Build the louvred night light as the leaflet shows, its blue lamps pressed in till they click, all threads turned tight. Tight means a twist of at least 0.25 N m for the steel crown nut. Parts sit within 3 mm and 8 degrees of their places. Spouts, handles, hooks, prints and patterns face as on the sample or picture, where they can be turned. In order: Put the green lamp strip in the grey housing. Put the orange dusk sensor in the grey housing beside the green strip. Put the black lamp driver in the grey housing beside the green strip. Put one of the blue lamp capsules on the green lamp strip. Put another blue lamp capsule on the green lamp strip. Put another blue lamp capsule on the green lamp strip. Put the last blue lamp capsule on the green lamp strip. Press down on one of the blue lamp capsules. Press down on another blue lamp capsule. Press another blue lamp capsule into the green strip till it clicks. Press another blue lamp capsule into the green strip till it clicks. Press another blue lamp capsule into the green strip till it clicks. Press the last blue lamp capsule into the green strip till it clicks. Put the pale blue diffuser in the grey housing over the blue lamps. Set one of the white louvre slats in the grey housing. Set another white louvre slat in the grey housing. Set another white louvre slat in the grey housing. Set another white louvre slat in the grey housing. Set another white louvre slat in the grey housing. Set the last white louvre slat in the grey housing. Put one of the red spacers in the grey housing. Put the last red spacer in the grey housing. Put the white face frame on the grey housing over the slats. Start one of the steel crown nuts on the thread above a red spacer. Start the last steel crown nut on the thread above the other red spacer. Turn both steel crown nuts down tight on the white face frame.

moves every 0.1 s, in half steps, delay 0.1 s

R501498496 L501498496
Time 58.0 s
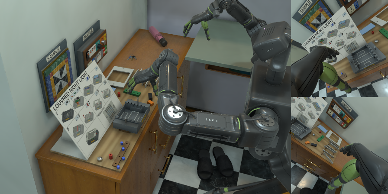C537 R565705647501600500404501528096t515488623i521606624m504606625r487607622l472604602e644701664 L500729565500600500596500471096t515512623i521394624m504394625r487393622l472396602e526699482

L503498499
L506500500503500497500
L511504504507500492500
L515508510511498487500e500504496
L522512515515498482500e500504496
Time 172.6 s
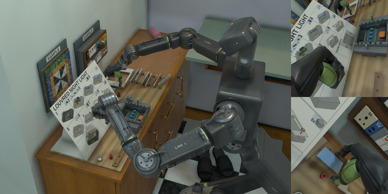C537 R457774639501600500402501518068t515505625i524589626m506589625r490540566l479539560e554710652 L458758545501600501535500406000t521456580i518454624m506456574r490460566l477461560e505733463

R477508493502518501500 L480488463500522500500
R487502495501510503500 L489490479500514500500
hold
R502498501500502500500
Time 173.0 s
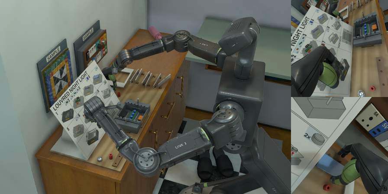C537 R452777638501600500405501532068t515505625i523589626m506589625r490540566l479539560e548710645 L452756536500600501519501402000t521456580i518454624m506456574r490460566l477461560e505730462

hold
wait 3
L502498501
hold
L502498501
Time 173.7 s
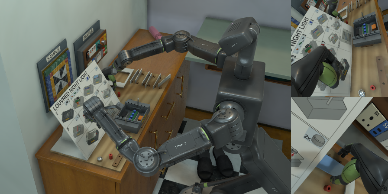C537 R451777638501600500405501533069t515505625i523589626m506589625r490540566l479539560e547710645 L452756536500600501518501402000t521456580i518454624m506456574r490460566l477461560e505730462

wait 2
R502516501
R501536503
R500542500
R501534498
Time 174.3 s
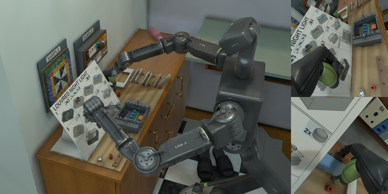C537 R451782638501600500405501533069t515505625i523589626m506589625r490540566l479539560e547714644 L452756537500600501518501402000t521456580i518454624m506456574r490460566l477461560e504730462

R503518499
R503506499
hold
Rt500504500i500496500m500495500
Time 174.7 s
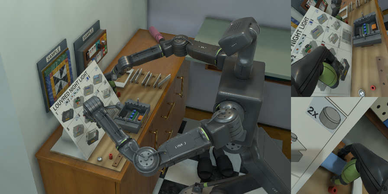C537 R451786638501600500405501532069t515505625i523589626m506589625r490540566l479539560e546715644 L452756537500600501518501402000t521456580i518454624m506456574r490460566l477461560e504730462

hold
Rt500504500m500495500 L502498501
Rt500504500i500496500m500495500
Rt500504500i500496500m500495500
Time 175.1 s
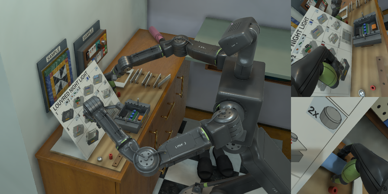C537 R451786638501600500405501532059t515510625i523585626m506583625r490540566l479539560e546715644 L452756537500600501518501402000t521456580i518454624m506456574r490460566l477461560e504730462

Rt500504500i500496500m500495500
Rt500504500i500496500m500495500
Rt500499500i500495500m501500500
Ri500495500
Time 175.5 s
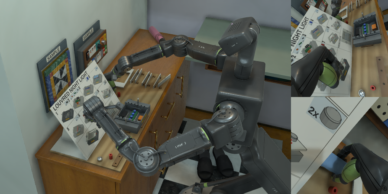C537 R451786638501600500405501532052t515512625i523579626m506579625r490540566l479539560e546715644 L452756537500600501518501402000t521456580i518454624m506456574r490460566l477461560e504730462

Ri500495500m500501500
Rt500509499i500498499m499496499r500500499l500500499
Rt501518498i500495499m499491498r500500497l500500498
R504494501t502525496i499492498m500489497l501500497
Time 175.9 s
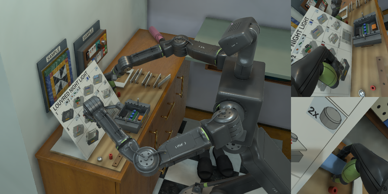C537 R451786638501600500405501532051t515512624i524578625m506578625r490540566l479539559e546715644 L452756537500600501518501402000t521456580i518454624m506456574r490460566l477461560e504730462

R504474501t502522497i499490499r500500497
R503454499t502522496i499488498m500488497r500500497l501501497
R501448496
R503456499r500500497l500500498
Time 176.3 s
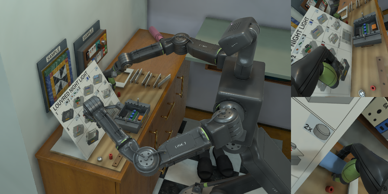C537 R451780638501600500405501533049t515514624i524578625m507578625r491540562l479539556e547713645 L452756537500600501518501402000t521456580i518454624m506456574r490460566l477461560e504730462

R502474501r499500497l500500498
hold
Rr500501497l500501498
hold
R505494498
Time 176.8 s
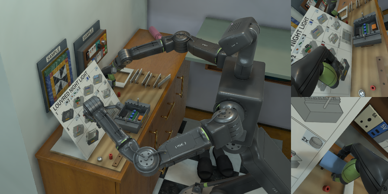C537 R451776638501600500405501533049t515514624i524578625m506578625r490540558l479540553e547711645 L452756537500600501518501402000t521456580i518454624m506456574r490460566l477461560e504730462

R517478494r499501499l500501499
R533460491
R551440485
R561424480r500501499l500501499e544454538
